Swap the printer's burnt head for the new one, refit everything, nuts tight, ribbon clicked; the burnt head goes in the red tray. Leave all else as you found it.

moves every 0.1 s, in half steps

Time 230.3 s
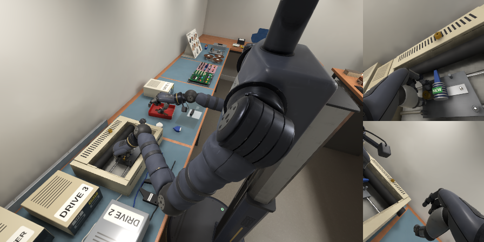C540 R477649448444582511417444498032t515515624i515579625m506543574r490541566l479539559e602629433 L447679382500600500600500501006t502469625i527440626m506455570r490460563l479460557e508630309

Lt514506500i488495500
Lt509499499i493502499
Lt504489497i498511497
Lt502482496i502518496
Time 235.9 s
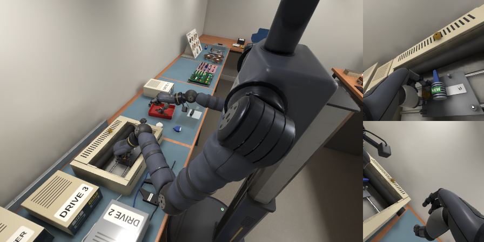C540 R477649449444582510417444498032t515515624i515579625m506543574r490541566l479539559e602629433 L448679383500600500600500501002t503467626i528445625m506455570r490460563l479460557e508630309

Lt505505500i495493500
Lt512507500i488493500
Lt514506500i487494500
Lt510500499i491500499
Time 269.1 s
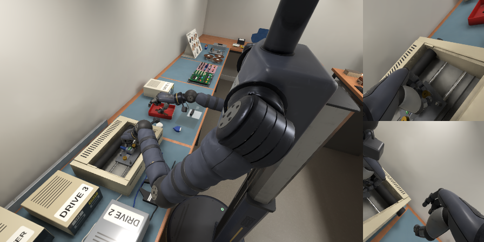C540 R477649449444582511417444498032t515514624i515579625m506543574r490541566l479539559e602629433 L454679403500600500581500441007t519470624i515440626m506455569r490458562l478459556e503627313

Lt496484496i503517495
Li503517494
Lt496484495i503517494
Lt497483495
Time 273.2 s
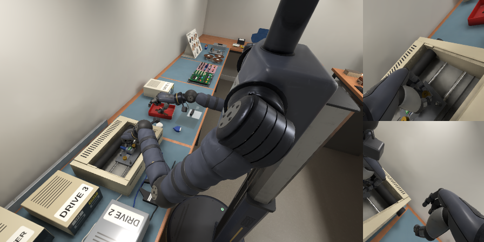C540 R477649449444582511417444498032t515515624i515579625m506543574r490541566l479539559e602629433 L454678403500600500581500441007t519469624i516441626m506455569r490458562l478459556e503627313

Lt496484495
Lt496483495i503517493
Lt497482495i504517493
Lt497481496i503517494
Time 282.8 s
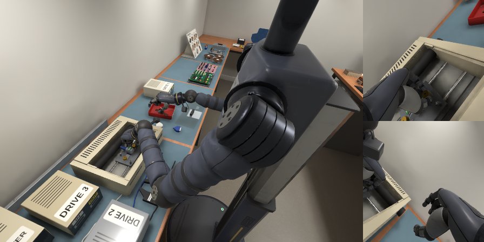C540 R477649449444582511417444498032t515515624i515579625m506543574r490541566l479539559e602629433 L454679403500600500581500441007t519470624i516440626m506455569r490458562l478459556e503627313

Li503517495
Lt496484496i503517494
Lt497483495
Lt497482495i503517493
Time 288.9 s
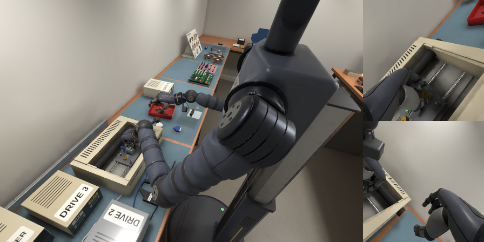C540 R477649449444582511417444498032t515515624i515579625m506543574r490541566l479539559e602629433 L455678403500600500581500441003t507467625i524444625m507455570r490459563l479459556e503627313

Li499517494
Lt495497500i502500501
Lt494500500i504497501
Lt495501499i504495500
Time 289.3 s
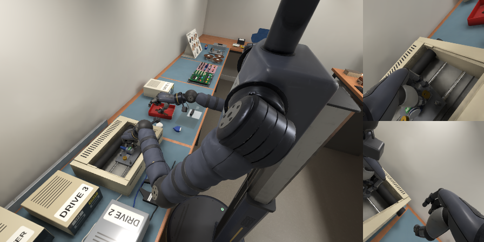C540 R477649449444582511417444498032t515514624i515579625m506543574r490541566l479539559e602629433 L454678403500600500581500441001t501466625i528444626m507455570r490459563l479459556e503627313

Lt500504499i501494500
Lt506507500i494493500
Lt512508500i488493500
Lt513506500i487495500
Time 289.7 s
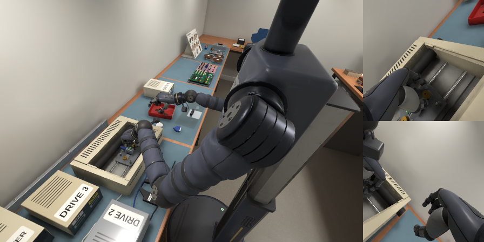C540 R477649449444582511417444498032t515514624i515579625m506543574r490541566l479539559e602629433 L454678403500600500581500441012t508472625i521436625m507455570r490459563l479459556e503627313

Lt510500499i492501499
Lt505491498i498510498
Lt503483496i502517496
Lt498483496i503517495
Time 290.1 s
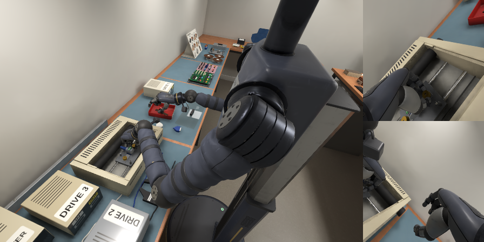C540 R477649449444582511417444498032t515515624i515579625m506543574r490541566l479539559e602629433 L454679403500600500581500441008t515470624i516440625m507455570r490459563l479459556e503627313

Lt497484496
Lt497483496i502516495
Li502516494
Lt500482495i503516494
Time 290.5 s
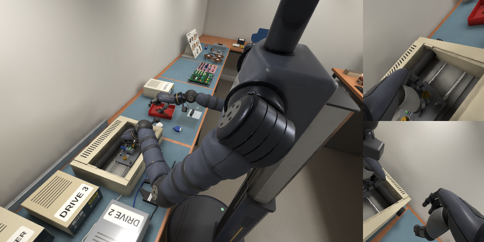C540 R477649449444582511417444498032t515514624i515579625m506543574r490541566l479539559e602629433 L454678404500600500581500441006t510469625i516441625m507455570r490459563l479459556e503627313

Lt501481495i504516494
Lt502480496
Li501516495
Lt504481497i500516495
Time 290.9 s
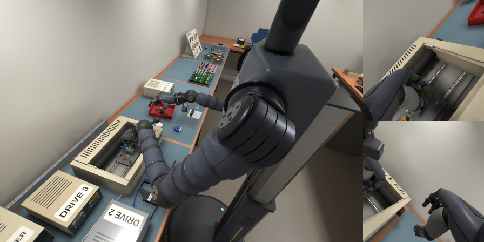C540 R477649449444582511417444498032t515515624i515579625m506543574r490541566l479539559e602629433 L455678403500600500581500441002t506467625i523443626m507455570r490459563l479459556e503627313

Lt496497500i504503500
Lt495499500i505500500
Lt495501500i505498500
Lt498503500i503496500
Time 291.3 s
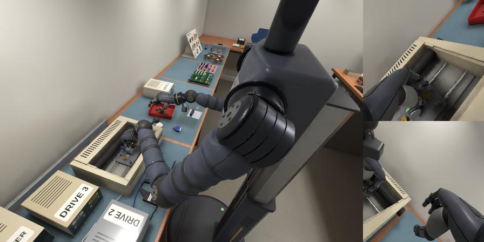C540 R477649449444582511417444498032t515515624i515579625m506543574r490541566l479539559e602629433 L454679403500600500581500441002t500466625i529444626m507455570r490459563l479459556e503627313

Lt504506500i497494500
Lt511508500i490492500
Lt514507500i486494500
Lt511503499i490498499
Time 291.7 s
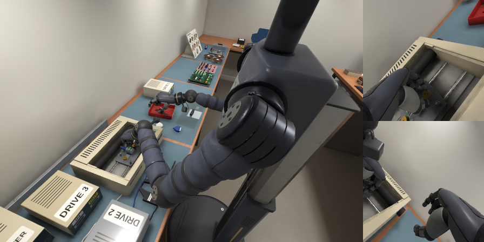C540 R477649449444582511417444498032t515514624i515579625m506543574r490541566l479539559e602629433 L454679403500600500581500441013t512474625i518435626m507455570r490459563l479459556e503627313

Lt507494498i496506498
Lt503485497i501514497
Lt501482496i502518496
Lt497484496i502516496
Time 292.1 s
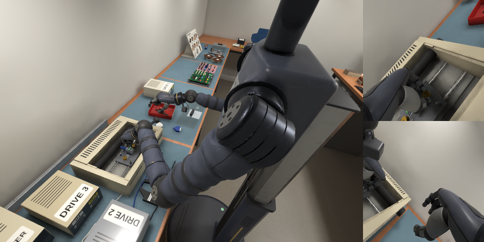C540 R477649449444582511417444498032t515515624i515579625m506543574r490541566l479539559e602629433 L454678403500600500581500441007t515470624i516440625m507455570r490459563l479459556e503627313

Li503516495
Lt498483495
Lt499482495i504516494
hold
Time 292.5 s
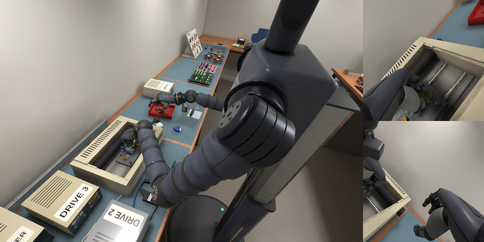C540 R477649449444582511417444498032t515514624i515579625m506543574r490541566l479539559e602629433 L454678403500600500581500441006t510469624i519442626m507455570r490459563l479459556e503627313

Lt501481496i503516494
Lt501480496i501517494
hold
Lt504481496i498516494
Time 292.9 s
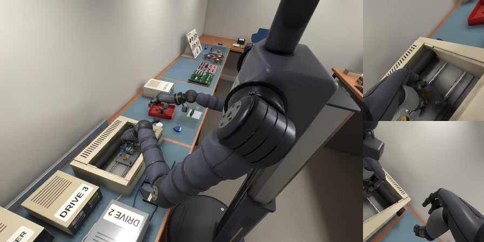C540 R477649449444582511417444498032t515514624i515579625m506543574r490541566l479539559e602629433 L455678403500600500581500441001t504466624i524444625m507455570r490459563l479459556e503627313

Lt497498500i504501500
Lt495501500i506498500
Lt496502500i505497500
Lt501505500i500494500
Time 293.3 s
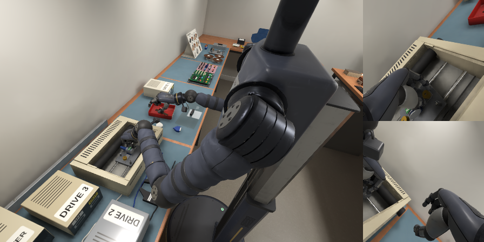C540 R477649449444582511417444498032t515515624i515579625m506543574r490541566l479539559e602629433 L454679403500600500581500441003t500467624i530443625m507455570r490459563l479459556e503627313

Lt508507500i493492500
Lt513507500i487493500
Lt513505500i488495500
Lt508498499i493503499
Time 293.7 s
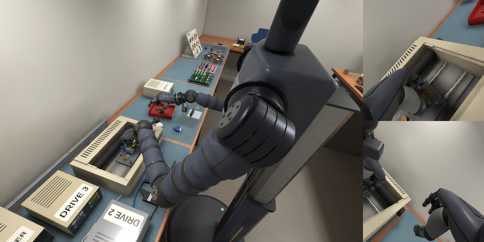C540 R477649449444582511417444498032t515514624i515579625m506543574r490541566l479539559e602629433 L454679403500600500581500441014t513474625i517435625m507455570r490459563l479459556e503627313

Lt504489498i499512498
Lt502482496i502518496
Lt498483496i503517495
hold
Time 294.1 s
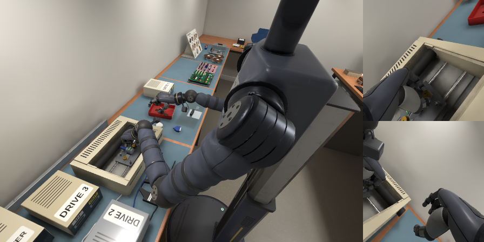C540 R477649449444582511417444498032t515515624i515579625m506543574r490541566l479539559e602629433 L454678403500600500581500441007t514470624i517441625m507455570r490459563l479459556e503627313

Lt498483495
Li502516494
Lt500482496i503516494
Lt500481496
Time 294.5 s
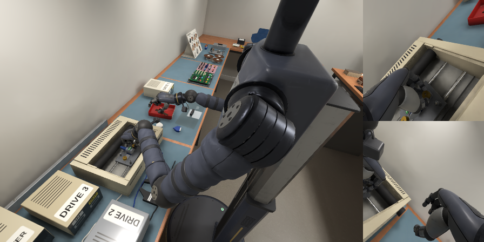C540 R477649449444582511417444498032t515514624i515579625m506543574r490541566l479539559e602629433 L454678403500600500581500441006t510469625i520442625m507455570r490459563l479459556e503627313

Lt501480496i502517494
Li500517494
Lt504481496
Lt496497500i503502500
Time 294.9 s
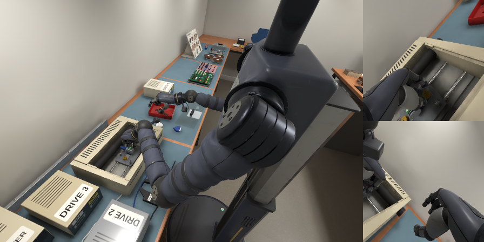C540 R477649449444582511417444498032t515515624i515579625m506543574r490541566l479539559e602629433 L454678403500600500581500441000t504465624i525445625m507455570r490459563l479459556e503627313

Lt495500500i504499500
Lt495501500i505498500
Lt499503500i502496500
Lt505507500i495493500
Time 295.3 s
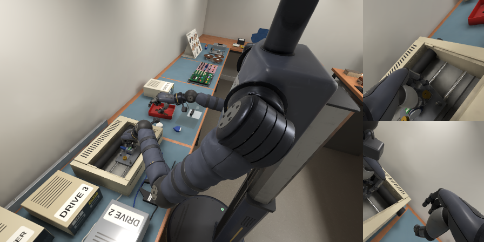C540 R477649449444582511417444498032t515514624i515579625m506543574r490541566l479539559e602629433 L454679403500600500581500441004t500467625i529442625m507455570r490459563l479459556e503627313

Lt512508500i489492500
Lt514507500i487494500
Lt510501500i491499500
Lt506492498i497508498
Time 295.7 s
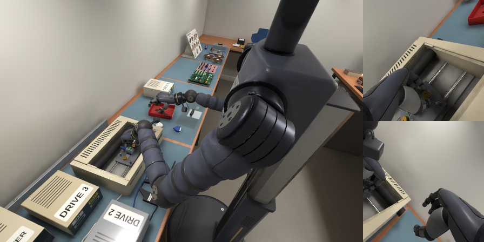C540 R477649449444582511417444498032t515515624i515579625m506543574r490541566l479539559e602629433 L454679403500600500581500441013t514473625i516436626m507455570r490459563l479459556e503627313

Lt503484496i501516496
Lt502482495i503518495
Lt498484496
Lt498484496i503516495
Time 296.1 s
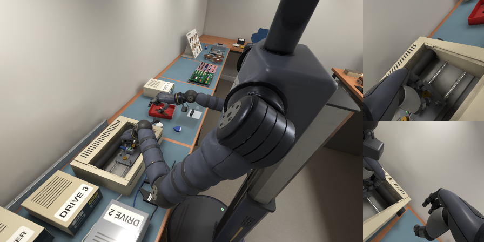C540 R477649449444582511417444498032t515515624i515579625m506543574r490541566l479539559e602629433 L454678403500600500581500441007t514470624i517441625m507455570r490459563l479459556e503627313

Lt498483495
Lt499482495i503516494
Lt500481496i503516494
Lt500480496i502517494
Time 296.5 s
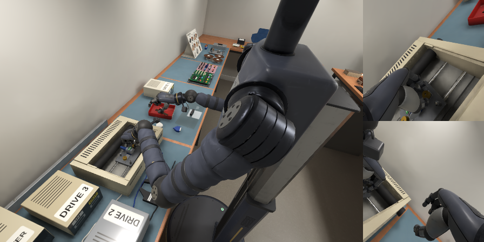C540 R477649449444582511417444498032t515515624i515579625m506543574r490541566l479539559e602629433 L454678403500600500581500441005t509469625i521442625m507455570r490459563l479459556e503627313

Lt502480496
Lt503480496i499517494
hold
Lt496498500i505501500
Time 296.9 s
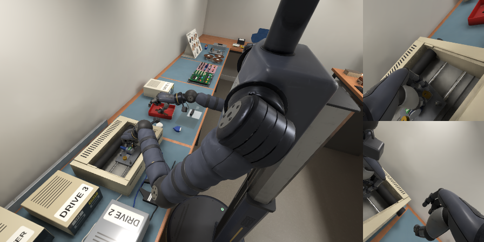C540 R477649449444582511417444498032t515514624i515579625m506543574r490541566l479539559e602629433 L454678403500600500581500441000t503465625i525445625m507455570r490459563l479459556e503627313

Lt495501500i505498500
Lt497503500i504496500
Lt502506500i499494500
Lt509508500i492492500
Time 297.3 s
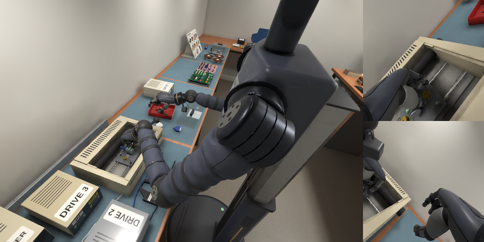C540 R477649449444582511417444498032t515515624i515579625m506543574r490541566l479539559e602629433 L454679403500600500581500441006t502469625i528440625m507455570r490459563l479459556e503627313

Lt514507500i487493500
Lt513503500i489497500
Lt507496499i494505499
Lt503487497i499513497
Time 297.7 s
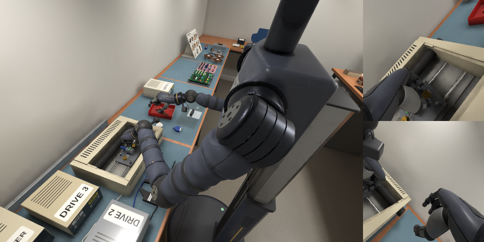C540 R477649449444582511417444498032t515515624i515579625m506543574r490541566l479539559e602629433 L454679403500600500581500441012t515473625i516436625m507455570r490459563l479459556e503627313

Lt501482496i502518496
Lt498483495i503516495
Li503516495
Lt498483495i503516494
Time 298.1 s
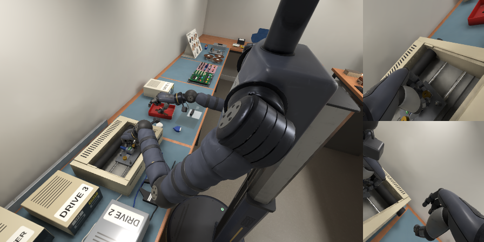C540 R477649449444582511417444498032t515515624i515579625m506543574r490541566l479539559e602629433 L454678403500600500581500441007t513470624i517441625m507455570r490459563l479459556e503627313

Lt499482495i503516494
Lt499481496
Lt500480496i503517494
Lt501480496
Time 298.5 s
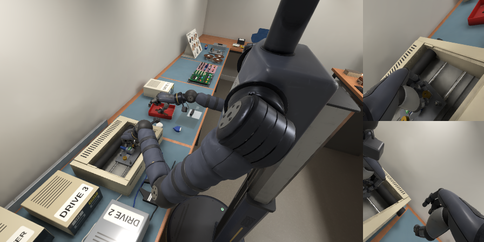C540 R477649449444582511417444498032t515514624i515579625m506543574r490541566l479539559e602629433 L454678403500600500581500441005t508468625i522442626m507455570r490459563l479459556e503627313

Lt502480496i501517494
Lt504480496i498517494
Lt496497499i503501500
Lt495500500i504498501
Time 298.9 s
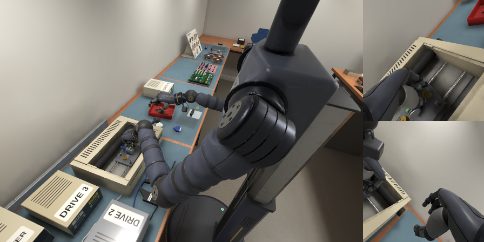C540 R477649449444582511417444498032t515514624i515579625m506543574r490541566l479539559e602629433 L455678403500600500581500441000t503465625i526446625m507455570r490459563l479459556e503627313

Lt495501500i504496500
Lt500503500i501495500
Lt507507500i494493500
Lt513508500i488492500
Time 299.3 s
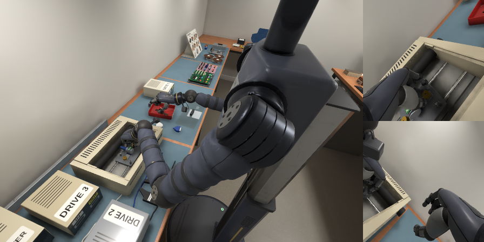C540 R477649449444582511417444498032t515515624i515579625m506543574r490541566l479539559e602629433 L454679403500600500581500441008t504470625i526439626m507455570r490459563l479459556e503627313

Lt514506500i488495500
Lt509500499i492501499
Lt505490498i498510498
Lt502483496i502517496
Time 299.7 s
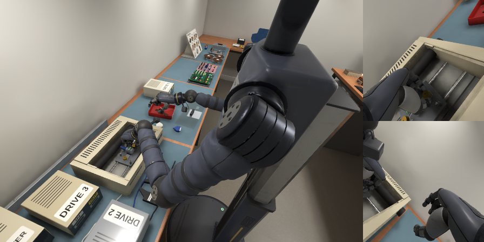C540 R477649449444582511417444498032t515514624i515579625m506543574r490541566l479539559e602629433 L454679403500600500581500441009t515471624i516439625m507455570r490459563l479459556e503627313

Lt498482495i503517495
hold
Lt497483495i502516494
Li502516494
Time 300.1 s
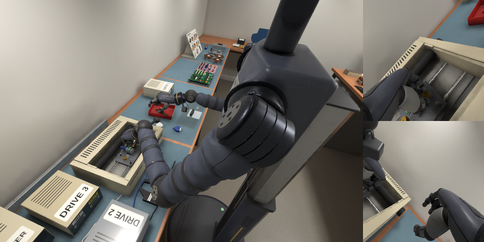C540 R477649449444582511417444498032t515515624i515579625m506543574r490541566l479539559e602629433 L454679403500600500581500441007t511470624i517441625m507455570r490459563l479459556e503627313

Lt501482496i503516494
Lt501481496
Lt502480496i503516494
Lt503480496i501517494
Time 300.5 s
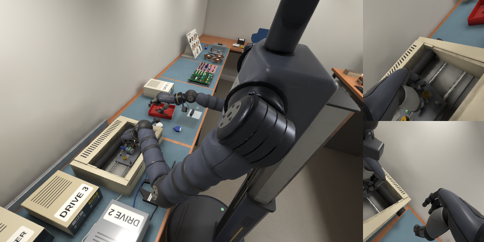C540 R477649449444582511417444498032t515514624i515579625m506543574r490541566l479539559e602629433 L455678403500600500581500441004t507467624i521442625m507455570r490459563l479459556e503627313

Lt504481497i500517495
Lt497497500i503502500
Lt497500500i504499500
Lt496502500i505497500
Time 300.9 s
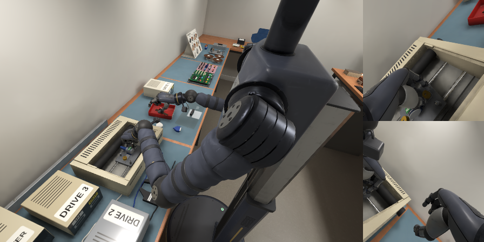C540 R477649449444582511417444498032t515514624i515579625m506543574r490541566l479539559e602629433 L454678403500600500581500441000t502465625i527445625m507455570r490459563l479459556e503627313

Lt498503500i502496500
Lt503506500i496493500
Lt510508500i489492500
Lt514507500i486494500
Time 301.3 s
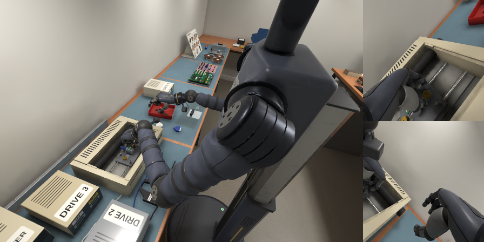C540 R477649449444582511417444498032t515514624i515579625m506543574r490541566l479539559e602629433 L454679403500600500581500441009t504470625i525438625m507455570r490459563l479459556e503627313

Lt512503500i491498500
Lt507494499i496506499
Lt503485497i501515497
Lt501481495i502518495
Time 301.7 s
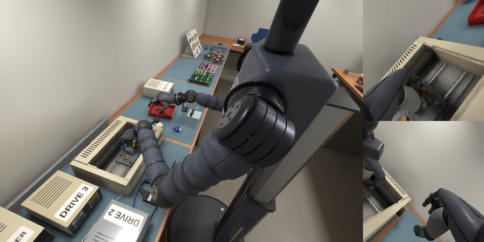C540 R477649449444582511417444498032t515514624i515579625m506543574r490541566l479539559e602629433 L454679403500600500581500441007t515470624i516440625m507455570r490459563l479459556e503627313

Lt498484495i503516495
Lt498484496
Lt497483495i503516494
Lt498482495i503516494
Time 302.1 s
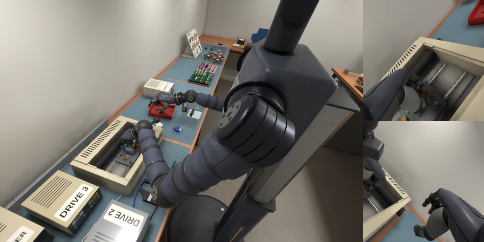C540 R477649449444582511417444498032t515515624i515579625m506543574r490541566l479539559e602629433 L454678403500600500581500441006t512469624i517441625m507455570r490459563l479459556e503627313

Lt499481495i503516494
Lt500481496i503516495
Lt502480496i502517494
Li501517495
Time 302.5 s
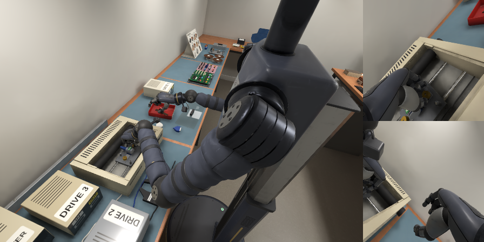C540 R477649449444582511417444498032t515515624i515579625m506543574r490541566l479539559e602629433 L454678403500600500581500441003t506467625i523443625m507455570r490459563l479459556e503627313

Lt504481496
Lt496498500i503501500
Lt495501500i505498500
Lt496502500i504496500
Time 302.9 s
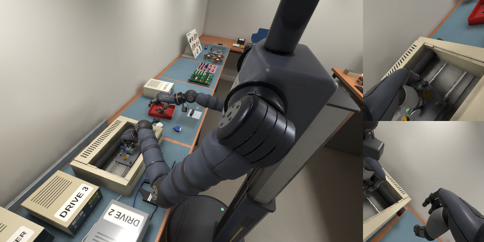C540 R477649449444582511417444498032t515515624i515579625m506543574r490541566l479539559e602629433 L454678403500600500581500441001t500466625i529444626m507455570r490459563l479459556e503627313

Lt501505500i500494500
Lt508507500i493492500
Lt513508500i487493500
Lt513506500i488495500
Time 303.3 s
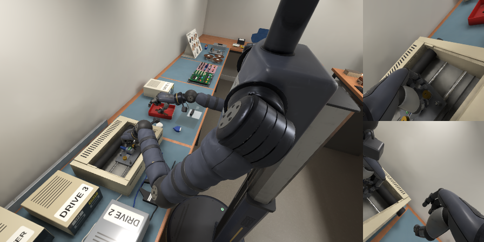C540 R477649449444582511417444498032t515514624i515579625m506543574r490541566l479539559e602629433 L454679403500600500581500441013t510473625i520436626m507455570r490459563l479459556e503627313

Lt508498499i493503499
Lt504488498i499512498
Lt502482496i502518496
Lt498483496i503517495
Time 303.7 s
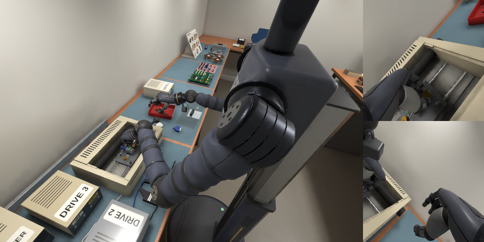C540 R477649449444582511417444498032t515514624i515579625m506543574r490541566l479539559e602629433 L454678403500600500581500441007t514470624i516440626m507455570r490459563l479459556e503627313

hold
Lt498483495
Li502516494
Lt499482496i502516494
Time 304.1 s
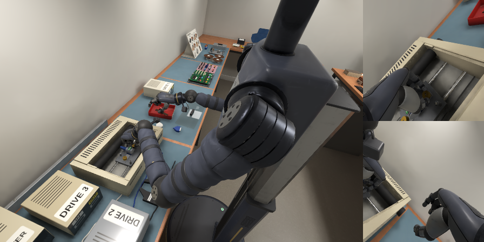C540 R477649449444582511417444498032t515515624i515579625m506543574r490541566l479539559e602629433 L454678403500600500581500441007t511470624i518441626m507455570r490459563l479459556e503627313

Lt500481496i503517494
Lt500480496
Lt502480496i502517494
Lt504480496i499517494
